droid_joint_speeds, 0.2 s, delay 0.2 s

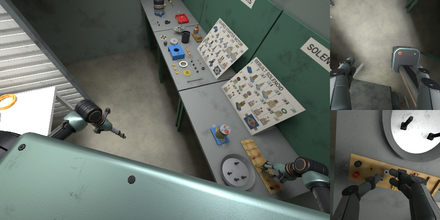R joints -14 42 79 46 -67 -58, 329 -506 856, 2 3 -100, 65 76 3, 18, tips 0 -18 145, 12 17 146, -12 17 146. L joints -27 44 123 38 -88 113, 293 359 980, 0 0 -100, 0 -100 0, 126, tips 0 75 145, 12 -74 147, -12 -74 147. Torso joints 915. Base. Camera 116 16 1660, 49 12 -86, 25 -97 0

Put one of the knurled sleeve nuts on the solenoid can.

[0.13, -0.16, -0.27, -0.11, 0.09, -0.24, 0.86, 0.000, 0.000, 0.000, 0.000, 0.000, 0.000, 0.000, 0.000, 0.000, 0.00, 0.00, 0.00, 0.00, 0.00, 0.00, 0.00, 0.000, 0.000, 0.000, 0.000, 0.000, 0.000, 0.000, 0.000, 0.000, 0.000, 0.000, 0.000, 0.00]
